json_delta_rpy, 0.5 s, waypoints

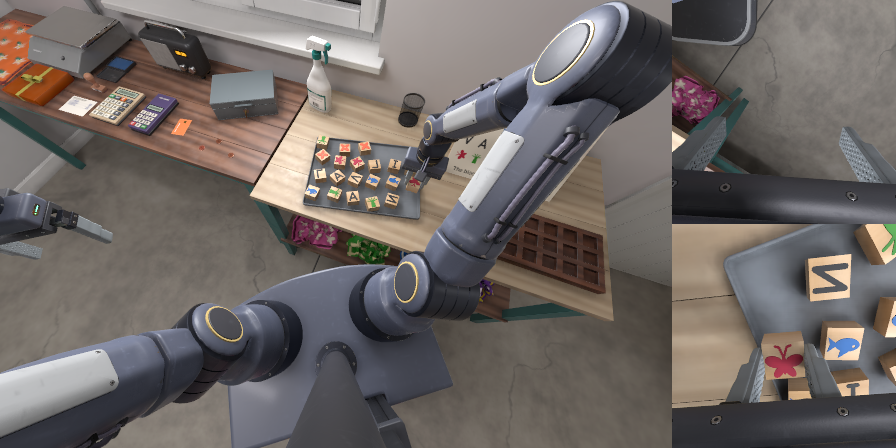R 387 -362 59, 0 0 -100, 58 81 0, 36. L 289 412 294, 0 0 -100, 0 100 0, 110. Base. Head -14 66. Camera 29 -15 709, 39 -10 -91, -25 -97 0

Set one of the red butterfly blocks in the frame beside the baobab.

{"right": {"position": {"x": -37.7, "y": -61.3, "z": 28.3}, "rotation": {"roll": 0.0, "pitch": 0.0, "yaw": -25.3}, "grip": 0.27}, "left": {"position": {"x": 0.0, "y": 0.0, "z": -0.1}, "rotation": {"roll": 0.0, "pitch": -0.1, "yaw": 0.0}}}
